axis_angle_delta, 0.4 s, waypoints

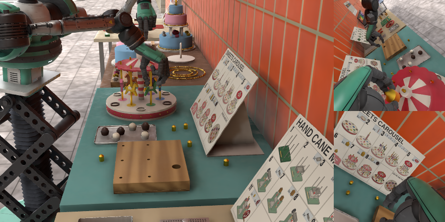R 570 -176 189, 0 0 -100, 98 19 0, 21, tips 13 20 124, 21 55 126, 7 57 125, -10 40 66, -22 39 59. L 437 165 270, 0 1 -100, -35 94 1, 18, tips 16 -30 124, 24 -64 125, 5 -62 125, -10 -43 56, -22 -41 51. Base. Camera 858 -1389 573, -19 91 -37, 98 20 -1

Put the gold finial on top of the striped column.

right position: 0.0 0.0 0.0; gripper: 2.1; thumb: 0.0 0.0 0.0; index: 0.0 0.0 0.0; middle: 0.0 0.0 0.0; ring: 0.0 0.0 0.0; little: 0.1 0.0 0.0
left position: -0.5 -2.3 -1.0; rotation: -0.44 -0.07 -0.90 1.1; gripper: 0.3; thumb: 0.1 -1.8 -0.6; index: -0.2 1.2 -0.4; middle: 0.0 0.9 -0.4; ring: 0.0 0.0 0.0; little: 0.1 0.1 0.1
base: 0.0 0.0 -0.1
